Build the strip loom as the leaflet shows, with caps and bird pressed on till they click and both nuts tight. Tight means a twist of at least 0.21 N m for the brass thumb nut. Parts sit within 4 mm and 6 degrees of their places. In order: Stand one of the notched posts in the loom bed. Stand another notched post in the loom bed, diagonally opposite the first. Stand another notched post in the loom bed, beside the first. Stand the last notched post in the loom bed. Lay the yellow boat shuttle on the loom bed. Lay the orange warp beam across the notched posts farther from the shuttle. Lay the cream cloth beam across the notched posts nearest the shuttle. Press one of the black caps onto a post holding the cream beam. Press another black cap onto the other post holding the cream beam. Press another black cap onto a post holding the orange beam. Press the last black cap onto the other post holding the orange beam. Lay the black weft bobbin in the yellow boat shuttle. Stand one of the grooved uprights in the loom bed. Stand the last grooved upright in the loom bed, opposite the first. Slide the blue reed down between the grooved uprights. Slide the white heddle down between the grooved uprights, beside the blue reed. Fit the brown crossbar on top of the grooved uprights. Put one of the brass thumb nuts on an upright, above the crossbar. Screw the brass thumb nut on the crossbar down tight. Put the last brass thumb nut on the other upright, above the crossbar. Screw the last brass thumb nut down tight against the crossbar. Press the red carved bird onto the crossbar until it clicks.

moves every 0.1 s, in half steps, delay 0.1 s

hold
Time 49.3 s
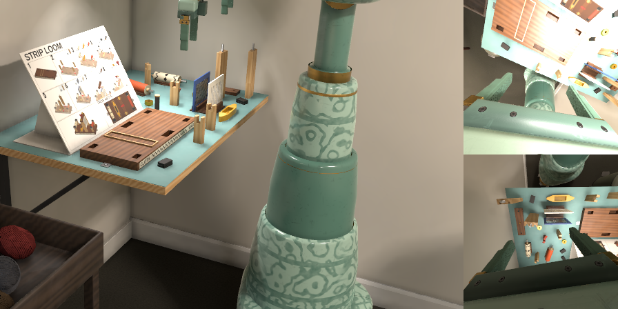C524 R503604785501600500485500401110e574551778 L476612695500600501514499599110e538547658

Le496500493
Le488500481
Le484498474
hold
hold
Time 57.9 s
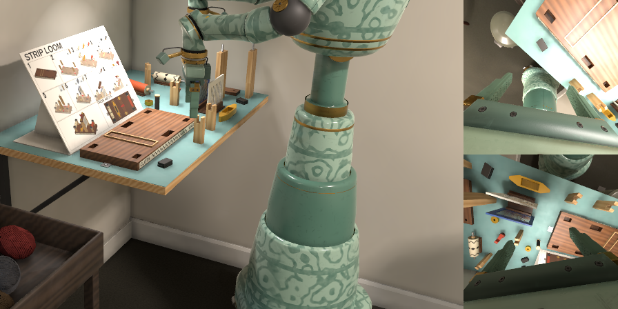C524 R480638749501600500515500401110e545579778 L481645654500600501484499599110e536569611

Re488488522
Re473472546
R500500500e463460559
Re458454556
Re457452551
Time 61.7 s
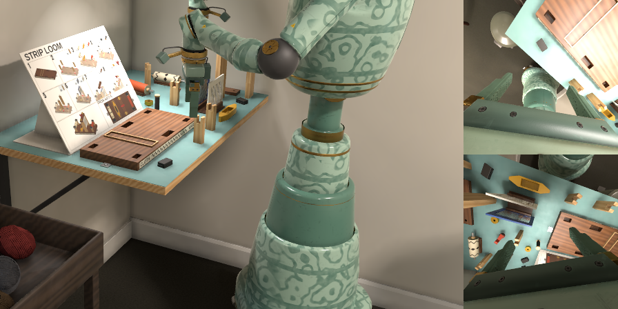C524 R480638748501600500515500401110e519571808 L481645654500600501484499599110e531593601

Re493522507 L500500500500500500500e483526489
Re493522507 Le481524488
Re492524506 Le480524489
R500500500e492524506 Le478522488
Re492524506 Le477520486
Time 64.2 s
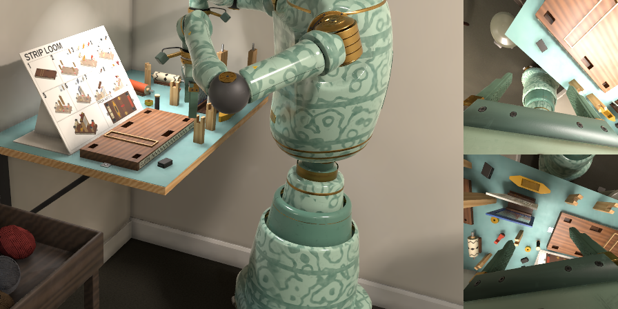C524 R480638748501600500515500401110e509596813 L481645654500600501484499599110e505610588

hold
hold
hold
hold
hold
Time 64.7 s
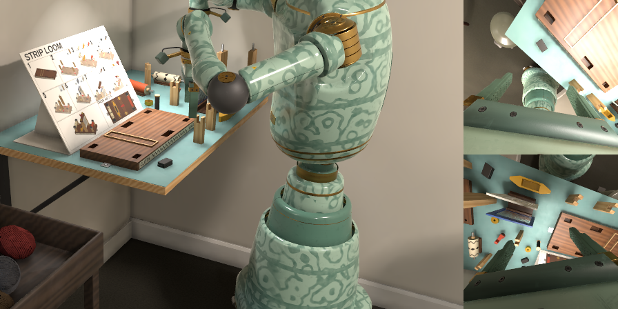C524 R480638749501600500515500401110e508597813 L481645654500600501484499599110e504610588

L503508523500510500493
L508518549500522500460
L510526570500532500460
L512530583500538500461e478540576
L514532590500542500500e482546585
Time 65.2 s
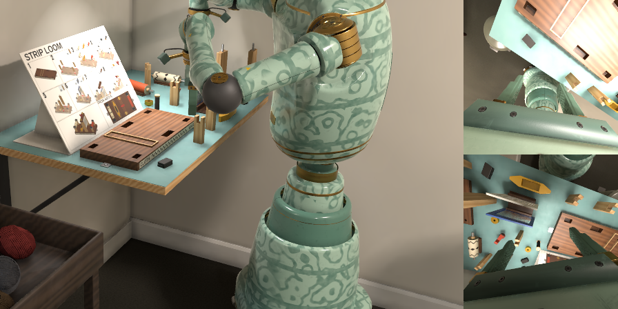C524 R480638749501600500515500401110e508597814 L482649665500600500501500600054e501613596

L514534593501542501500e485536585
L512532589500542503500e489524581
L514530585501540501500
L509524569501532501500
L507518548501522501500
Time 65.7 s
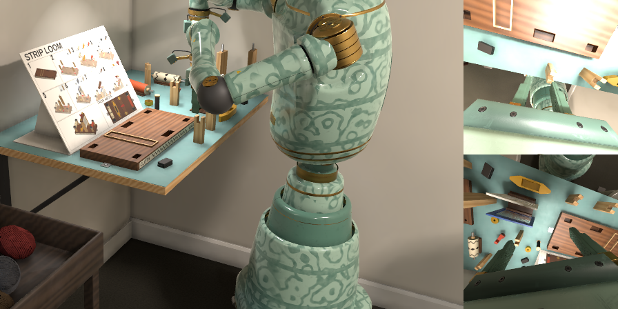C524 R480638749501600500515500401110e508597814 L486657688500600500538500593038e498621618

L504508525500512500500
hold
hold
L501500499
hold
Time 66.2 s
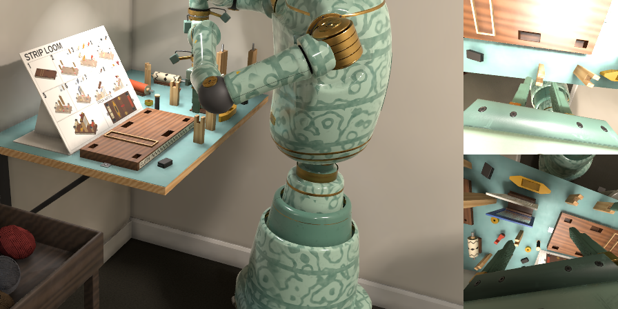C524 R480638749501600500515500401110e508597814 L487659693500600500545500589038e498624624

hold
L501524499
L503546497501498501500e527548501
L503552497e534554502
L501546499
L500532500500500500500
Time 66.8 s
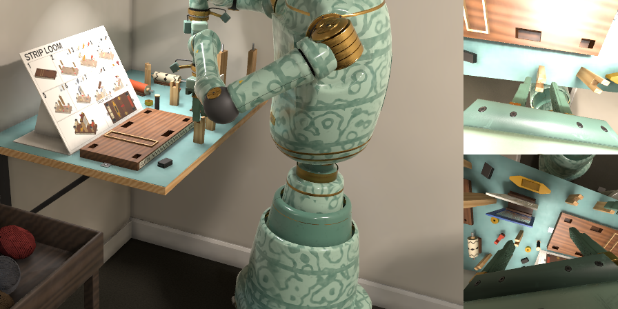C524 R480638749501600500515500401110e508597814 L487667693500600501544499590038e503631624

L500518500
hold
hold
hold
L500498500500500500462
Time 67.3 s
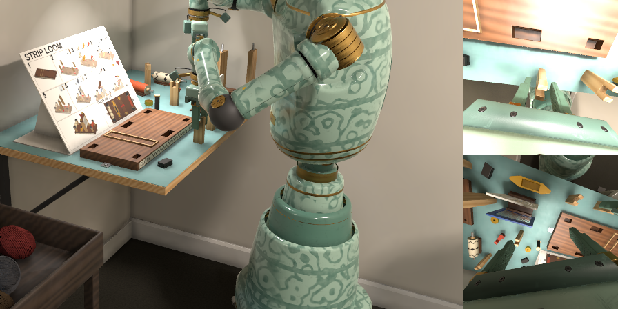C524 R480638749501600500515500401110e508597814 L487671693500600501544499590038e505635624

hold
hold
hold
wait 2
R473504508500510500500 L493472490500490500500
R444512521500522500488 L482446478500476500500
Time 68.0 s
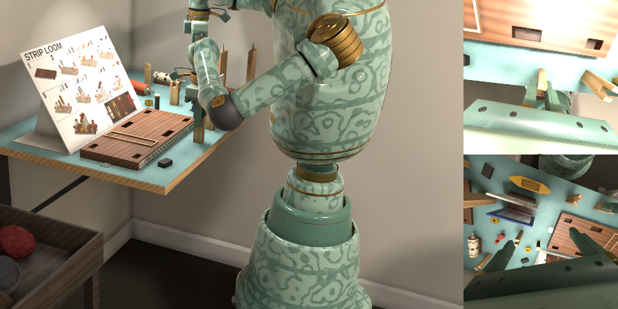C524 R480638749501600500515500401110e508597814 L487671693500600501544499590015e505635625

R419518533500532500500 L465448458500458500500e472452460
R408522542501538501478 L450464442500442500500e483462451
R405524551501542501500 L441472428501434499500e490466444
R408526559501544501480 L437476424500434500500e496466444
R414526570501546501500 L433480420499438499500e500470448
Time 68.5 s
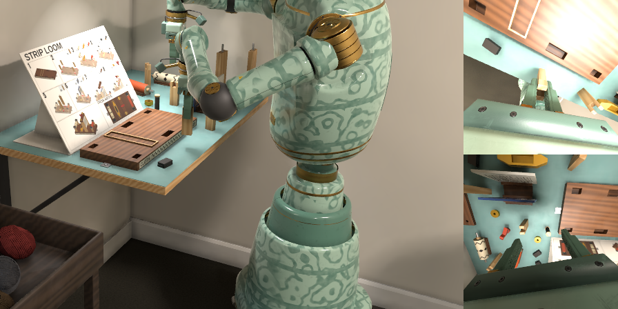C524 R460643758501600500487500401080e506599812 L477661681500600501505499600015e500624614

R421526577501546501481 L431484418499440499500e502474455
R430528585501548501500 L436490422500440500500e503480459
R439528591500548503497 L440494429499436501500e503482467
R450526599500548503500 L447496436499434501500e502482474
R459526604501548501500 L453498445500432500500e502484480
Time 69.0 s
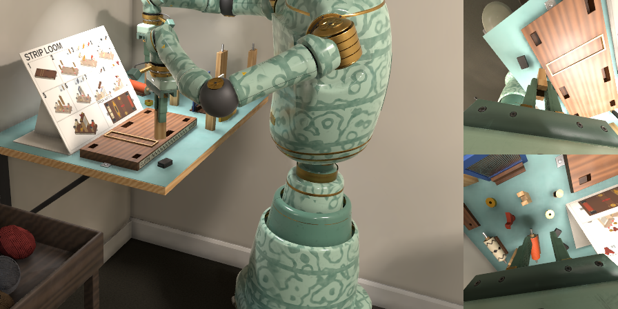C524 R440651779502600500447501415038e504602810 L459657661500600501450499586015e500617602

R470526607501546501500 L462502453500432500500e501488484
R480526608501544501500 L466508460500436500500
R490524612501544501500 L474520467499446501500
R496522609501540501500 L478530474499460501500
R501518586501530501500 L490524485500478500500
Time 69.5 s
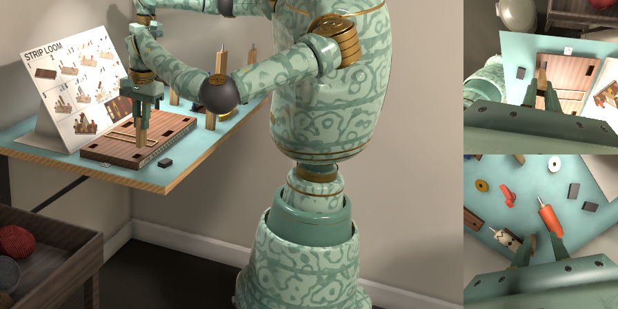C524 R433657806502600499417501444038e505603810 L448659649500600501410500544015e500615599

R503512561501522501500
R504506534501512501500
hold
hold
R500498500
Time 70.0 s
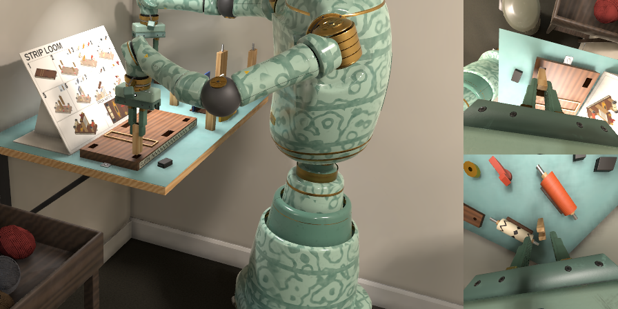C524 R434661820501600500409501458038e505603810 L447662647500600501406500535015e501616598

hold
hold
L501498501
R501496499
hold
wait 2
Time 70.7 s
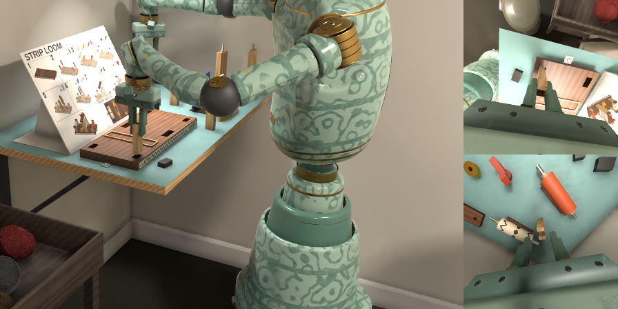C524 R434660820501600500409501458038e505603810 L447662647500600501406500535015e501616599

L500500500
L499504501499500501500
L499510501
L501510501
L500510500
L500510500
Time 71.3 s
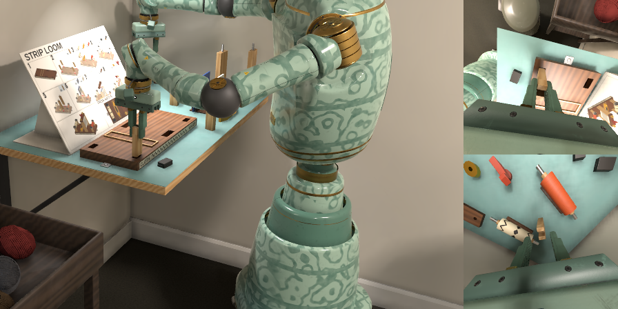C524 R434660820501600500409501458038e505603810 L447664647500600500406500535015e501617599

L501510501
L501508501
L501510499
L501510499
L501510501
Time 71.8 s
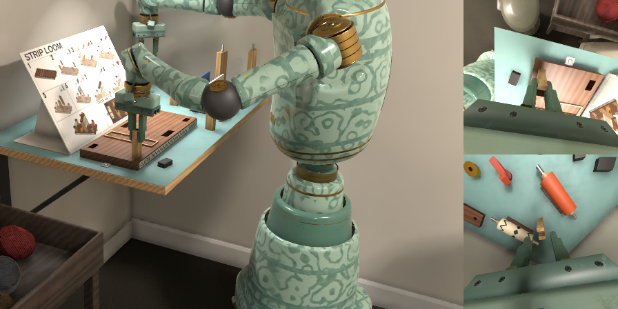C524 R434660820501600500409501458038e505603810 L447667647500600500406500535015e501618600

L501508501
L500510500
L501510499
L501508499
hold
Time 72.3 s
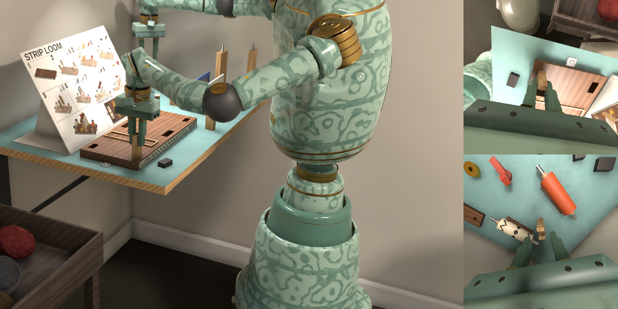C524 R434660820501600500409501458038e505603810 L447670647500600500406500535015e502620600

hold
hold
L501502501500500500512
hold
hold
hold
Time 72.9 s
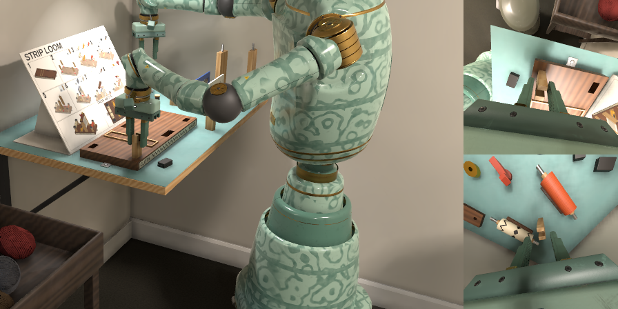C524 R434660820501600500409501458038e505603810 L447670647500600500406500535027e502620600

hold
hold
hold
hold
R501522499500506500500 L501478499500502500500
R500544497501510501500 L501456499500504500500
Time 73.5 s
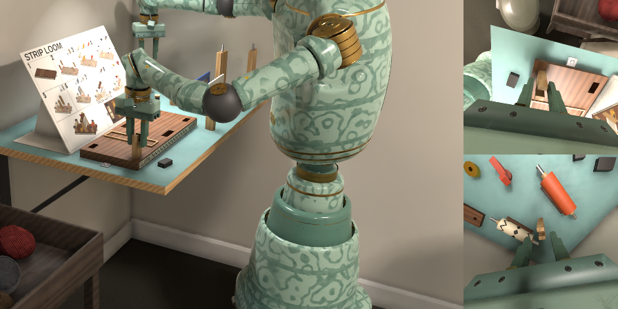C524 R434660820501600500409501458038e505603810 L447670647500600500406500535027e502620600

R500552497 L500440500500512500500
R500546500499502501500 L500440500500516500500e491472495
R500530500 L501460499500502500500
R501516499 L501484499500486500500
L500496500500486500500
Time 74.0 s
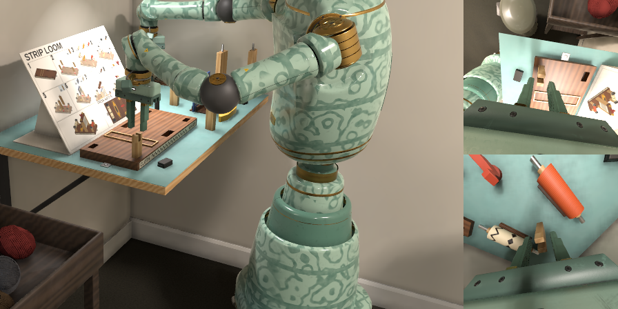C524 R434671820500600499407500463038e504607809 L447658647500600501409499541027e500614598

hold
hold
R501498501500500500462
hold
hold
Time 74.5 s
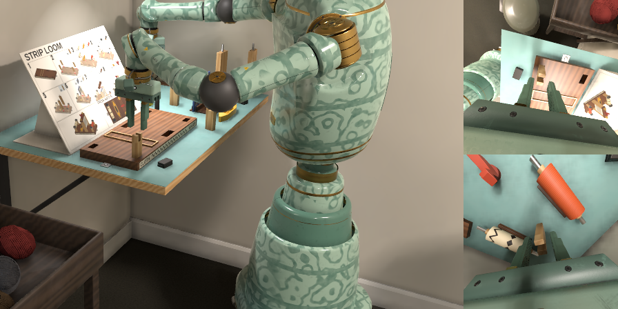C524 R434672820500600500407500463033e504608809 L447658647500600500407499535027e500613598

hold
hold
hold
R503470489500492500500
R504440476500480500500
R507432452500462500500
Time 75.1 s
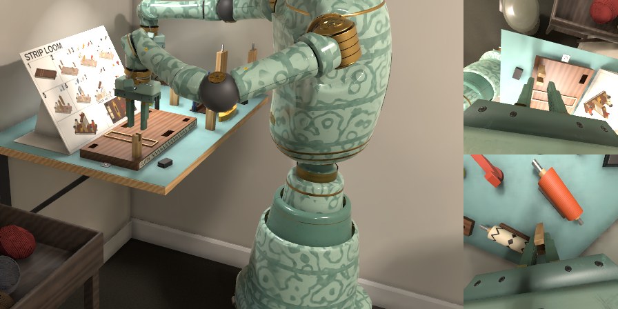C524 R434668819500600500409500459015e505607809 L447658647500600500407500536027e500613598

R509442429500444500500
R510456416501434499500
R512466415501432499500
R510476413499432499500
R510482413499432499500
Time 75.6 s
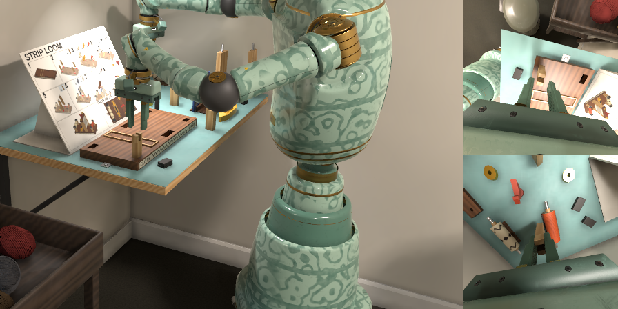C524 R436656800500600501442501419015e507603812 L447658647500600500407500536027e500613598

R512488415499432499500
R512490415500432500500
R510492416500434500500
R510490416500434500500
R510490416499434499500
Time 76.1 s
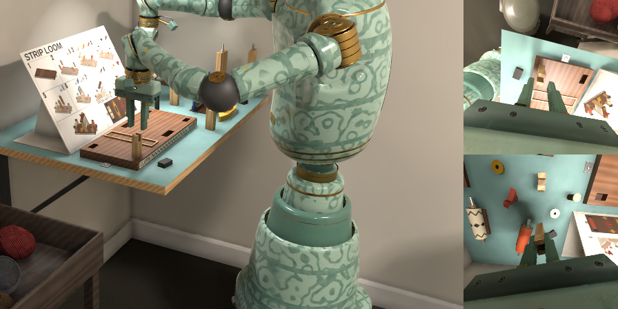C524 R438653777500600501500501400015e504605809 L447658647500600500407500536027e500613598

R510490416499434499500
R510492416500434500500
R512494415500434500500
R512500415500432500500
R509508418500434500500
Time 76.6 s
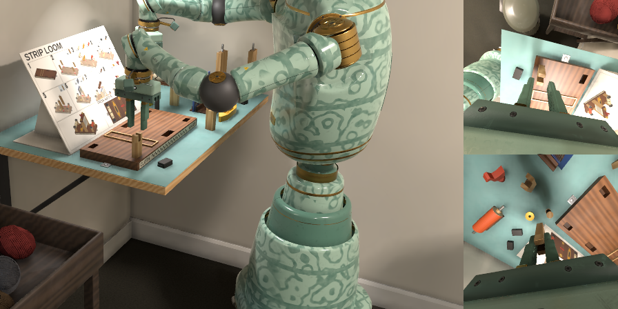C524 R441651755500600500558500418015e496608801 L447658647500600500407500536027e500613598

R509522418500434500500
R511534422500438500500e477544448
R510544437500450500500
R507548457500468500500
R504532479500484500500
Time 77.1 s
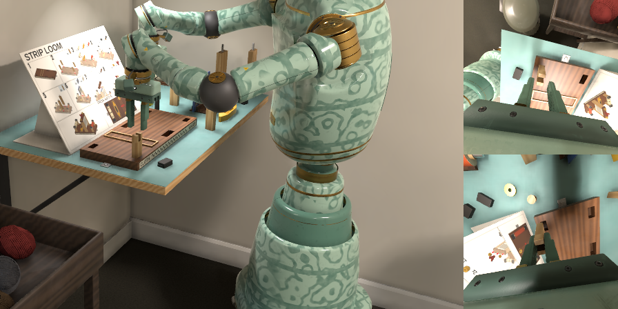C524 R443660736501600500591499459015e490617789 L447658647500600500407500536027e500613598

hold
hold
hold
R501500501
R503502500
R506504500
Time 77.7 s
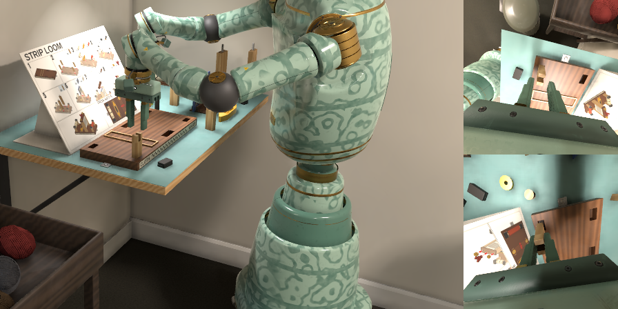C524 R443663734501600500593499463015e490620787 L447658647500600501407499536027e500613598

R506504500
R506504500500498500500
R503506500
R503510500
R503510500
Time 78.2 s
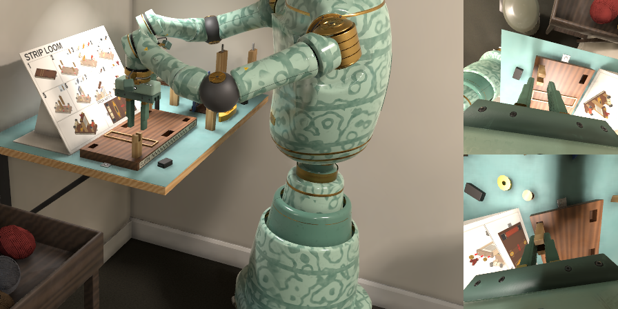C524 R444664734501600500593499464015e490621787 L447658647500600501407499536027e500613598

R500510500
R500510500
R501512499
R503510500
R501510501
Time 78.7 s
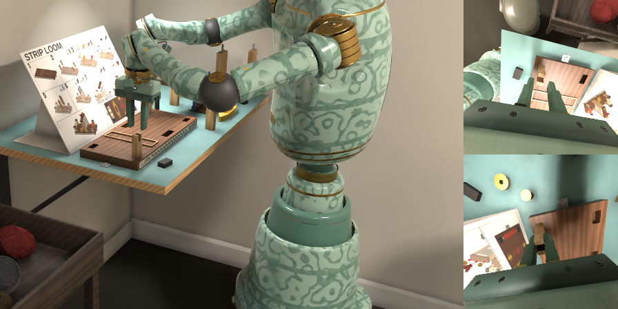C524 R444668734500600500593500464015e491623787 L447658647500600501407499536027e500613598

R501510501
R501510499
R501510499
R501510499
R501506501
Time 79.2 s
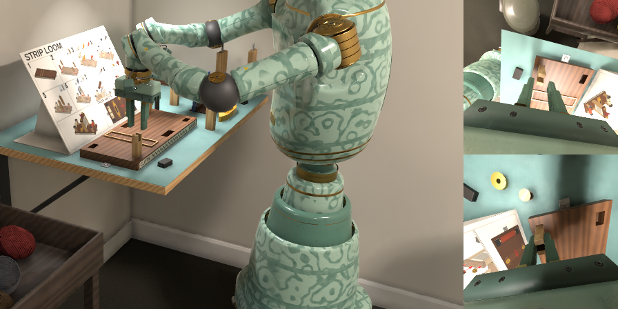C524 R444671734500600500593500464015e492625787 L447658647500600501407499536027e500613598

hold
hold
R503502500500500500512
hold
R500500500
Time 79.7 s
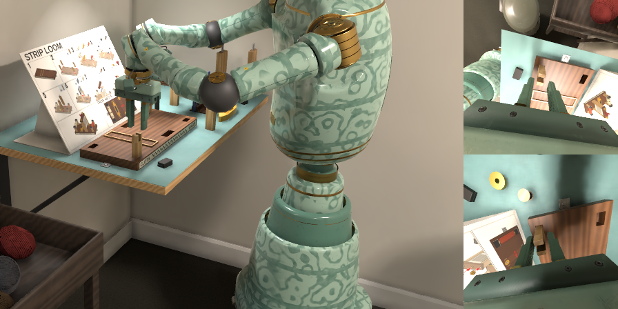C524 R444671734501600500593499464027e492625787 L447658647500600501407500536027e500613598

hold
hold
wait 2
R501470499
R500440494500496500500
R495422473500484500500
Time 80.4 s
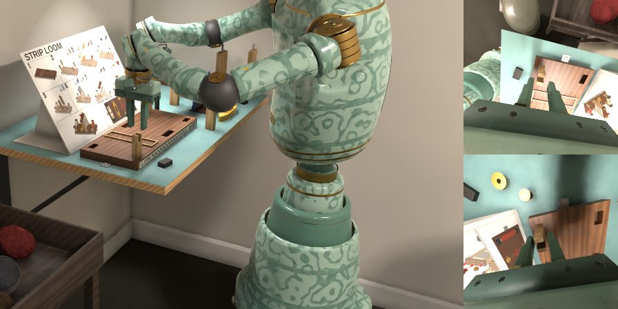C524 R444667734500600500593500464027e492624787 L447658647500600500407500536027e500613598

R493426446500470500500
R489446418500454500500e457482435
R488470403500444500500e460498415
R486480396500440500500e463504402
R487484400500442500500
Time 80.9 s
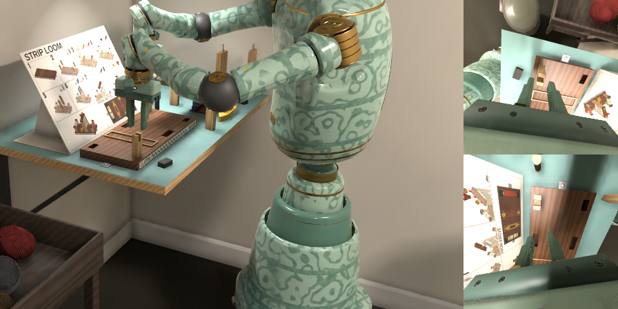C524 R441654716501600500600499500027e482617775 L447658647500600500407500536027e500613598

R491486417500452500500
R494490439500464500500
R496494469499480501500
R498498490
hold
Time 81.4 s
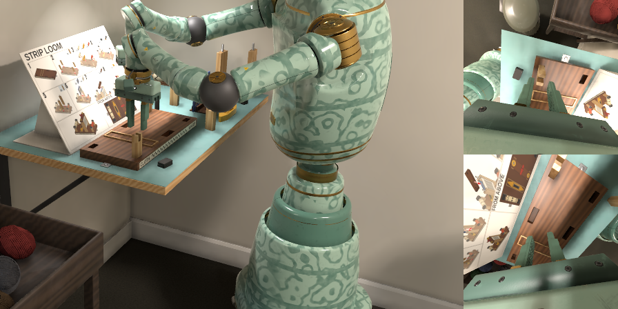C524 R439651700501600500595499532027e477616757 L447658647500600501407499536027e500613598

hold
hold
B500501494
B500502484
B500504471
B500505460
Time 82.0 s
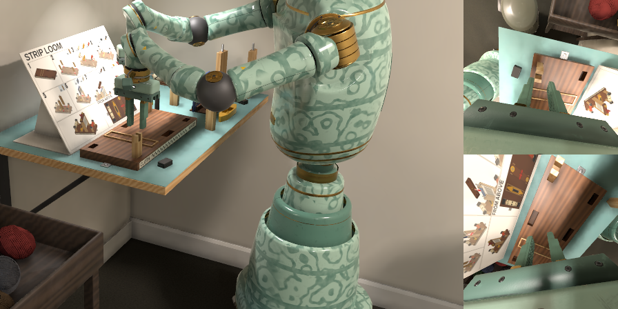C524 R439651703501600500596499529027e478617759 L445658650500600501408499538027e498613600

B501507450
B501508442
B501509433
B501509427
B501510423
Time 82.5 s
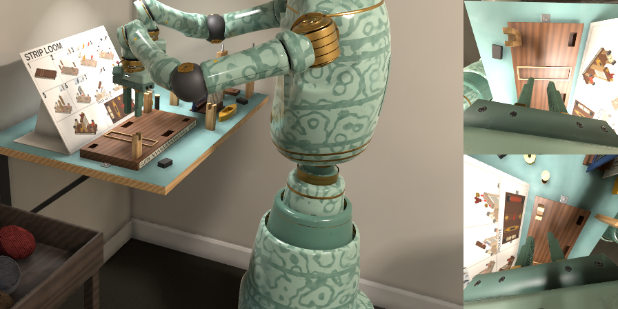C524 R445651727501600500600499509027e493617773 L440658675500600501417500556027e482613613

B501510420
B501510420
B501510420
B501511422
B501510427
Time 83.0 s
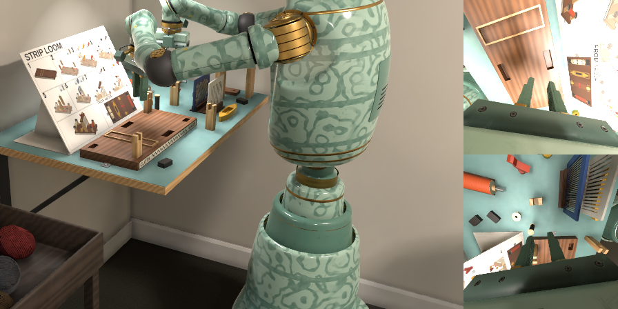C524 R461651759500600499598499480027e520617788 L441658710500600501437500578027e464613638

B501509434
B501507444
B501506452
B500505463
B500503474
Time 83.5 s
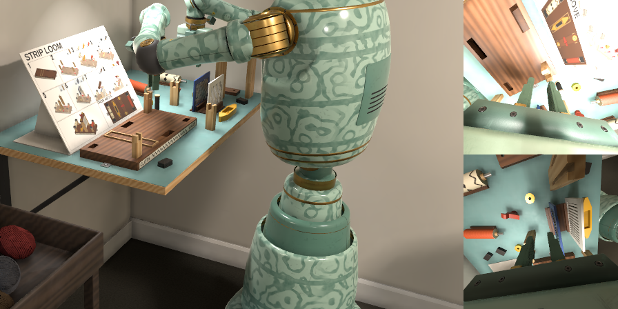C524 R478651778500600499591499459027e544617794 L448658734500600500455500589027e455613661

B500502486
hold
hold
hold
hold
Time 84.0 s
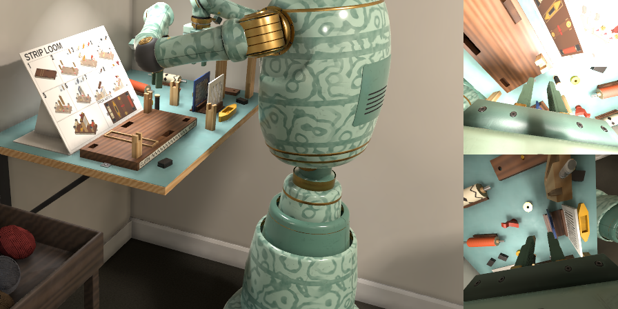C524 R481651781500600499590499456027e549617795 L450658738500600501459500591027e454613666

hold
L518498492500520500500
L536498485500542500503
L549498480500556500500
L556498479500562500503
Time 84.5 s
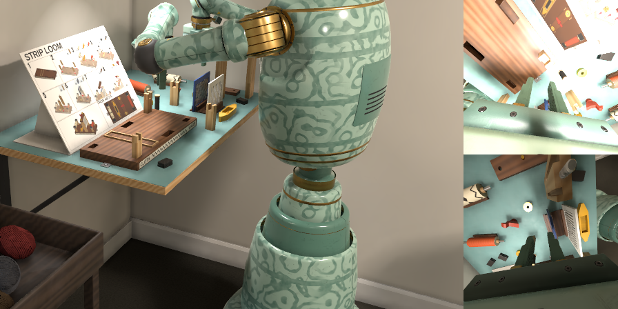C524 R481651781500600499590499456027e549617795 L455658736500600501477499597030e453614664

L563498477500566500500e502518486
L569498474500564500504e505520489
L581498470500562500500e504516490
L591498465499556499500e503510494
L599500462499546499500e503508500
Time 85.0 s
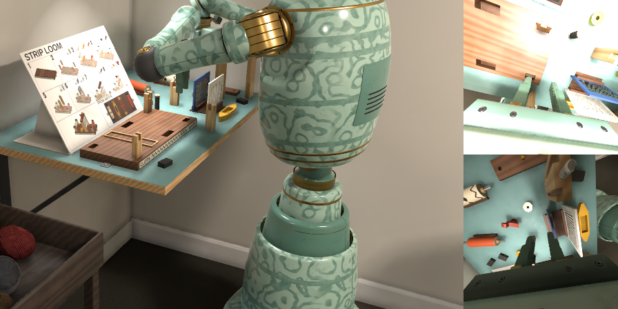C524 R481651781500600499590499456027e549616795 L473657729500600501534499594037e454618661

L597502465500534500500e506508506
L585508468500526500500e507510510
L567512476499520499500e507512510
L538510486499512499500e507508507
L513502495e503502503
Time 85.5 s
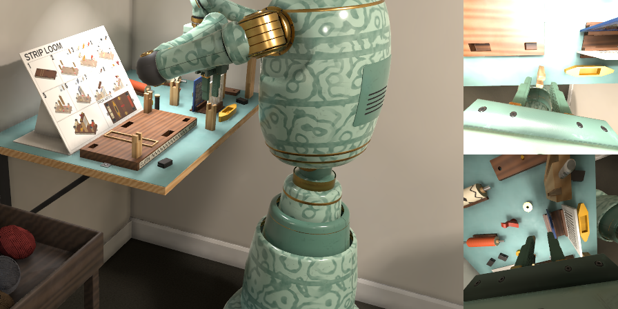C524 R481651781500600499590499456027e549617795 L494659721500600501558499581037e455621661

hold
hold
hold
hold
L501522499499498499500
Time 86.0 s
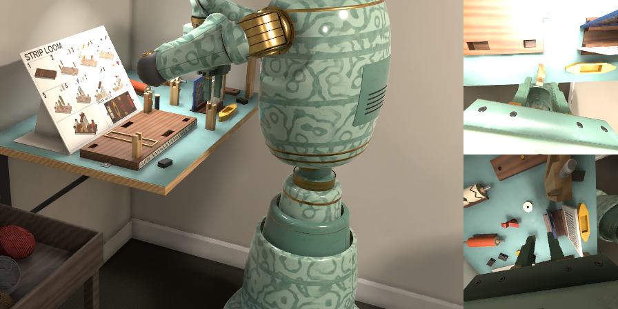C524 R481651781500600499590499456027e549617795 L495659721500600501559499581037e455621662

L501544499
L501554499
L500546500e524544487
L500530500
L503516500
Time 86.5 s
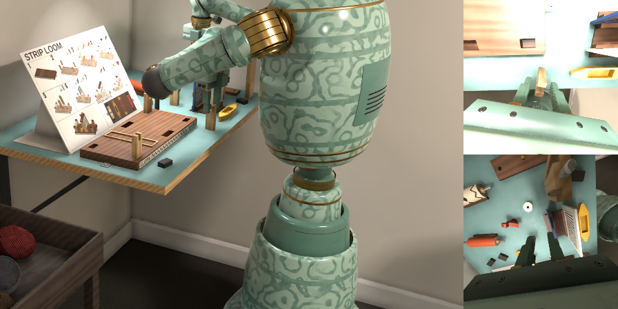C524 R481651781500600499590499456027e549617795 L495670721501600500558499581037e459629659

hold
hold
L500498500
L500498500500498500462
hold
hold
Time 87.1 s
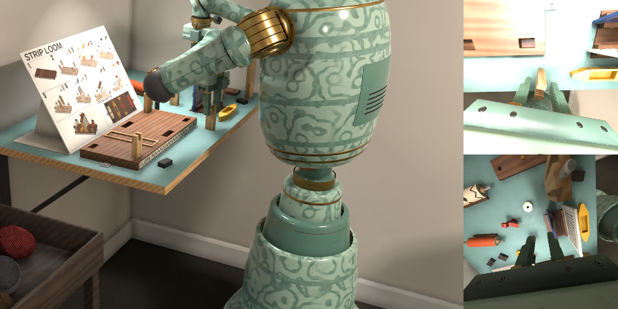C524 R481651781500600499590499456027e549617795 L495671721501600500557499582023e460631659

hold
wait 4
R474502487500496500512 L491470492500496500500
R448508473500490500525 L478442482500488500500
R430524464500488500500 L455436463500476500500e458442466
R427538461500488500500 L435450447500466500500e463452434
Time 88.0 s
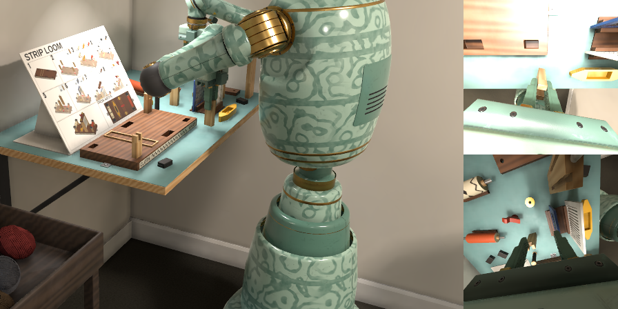C524 R476652779501600499591499459052e544617791 L493665720500600501554499584015e457626658

R438540466500490500500 L420466436500468500500e471466412
R454530476501492501500 L415480430499474499500e482476403
R476518488 L415494430497478500500e493484403
R491504495501498501500 L415496430499476501500e500484404
L413498429499468501500e505484408
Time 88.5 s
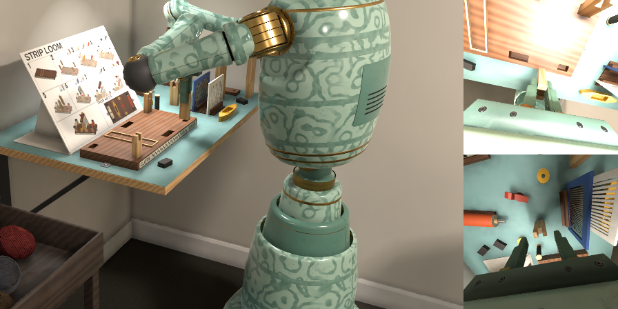C524 R462660772501600499594498467052e533618776 L473657704501600501531499595015e450617636

L415498430499460501500e509482415
L413498432499450501500e512476420
R501500501 L418498433499442501500e514474430
L420498436500436500500e514476439
L423498438500434500500
